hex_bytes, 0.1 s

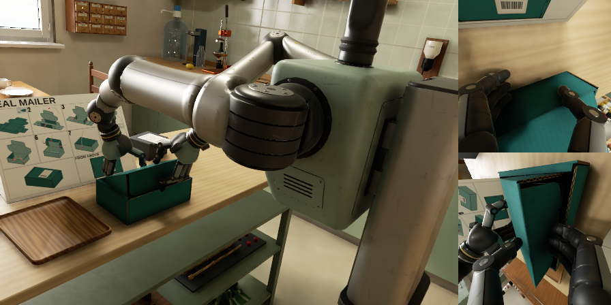R -146 433 951, -60 76 25, 60 63 -50, 44, tips 0 -30 144, 23 35 146, 0 32 147, -23 32 146. L -263 509 1038, 33 93 19, 75 -37 54, 80, tips 0 49 145, 23 -48 146, 0 -48 147, -23 -48 146. Base. Camera 1380, 4 35 93, 99 -12 0

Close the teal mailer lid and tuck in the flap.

80082E7FC73480182DA5B8007E08018008008008008008008008008008008008008008008005B9800800800800800800800800800800800800800800800
